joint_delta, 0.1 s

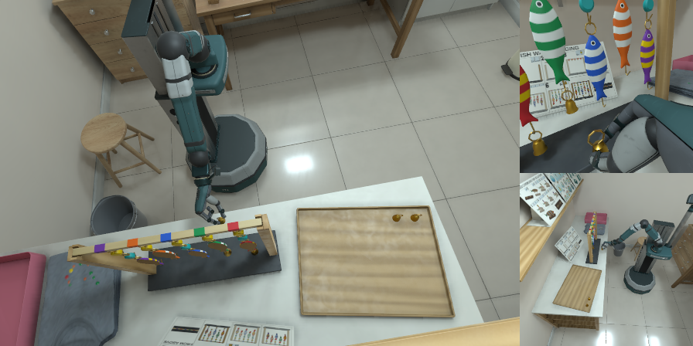R joints 83 41 103 -25 61, 176 -680 896, 58 -48 -65, -61 -79 4, 8, tips 15 30 124, 16 60 126, 7 45 63. Torso joints 568. Base. Camera 433 -940 1908, -10 40 -91, 99 2 -10

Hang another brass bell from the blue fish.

R518533439539479492t501509498i501491497m500500501 B500500500
